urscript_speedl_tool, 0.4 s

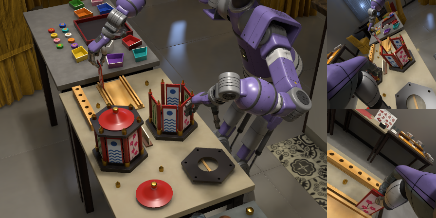R -311 1163 1834, 0 100 -1, -91 0 -41, 1, tips 16 41 124, 21 57 125, 4 57 123, -10 40 66. L 124 1047 1291, 0 100 0, 69 0 -72, 96, tips 15 12 123, 21 -106 124, 4 -106 125, -13 -107 122. Base. Camera 1270, -1 61 79, 100 2 0

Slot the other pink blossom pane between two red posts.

speedl(in_tool([0.001, 0.000, -0.016, 0.00, 0.00, 0.00]), a=5) # right
rq_move(255) # right
set_thumb([-0.003, 0.020, -0.010]) # right
set_index([0.001, -0.003, -0.001]) # right
set_middle([0.001, -0.007, -0.004]) # right
set_ring([0.000, 0.000, 0.000]) # right
speedl(in_tool([0.000, 0.000, 0.000, 0.00, 0.00, 0.00]), a=5) # left
rq_move(0) # left
set_thumb([0.000, 0.000, 0.000]) # left
set_index([0.000, 0.000, 0.000]) # left
set_middle([0.000, 0.000, 0.000]) # left
set_ring([0.000, 0.000, 0.000]) # left
set_base([0.000, 0.000, 0.000])
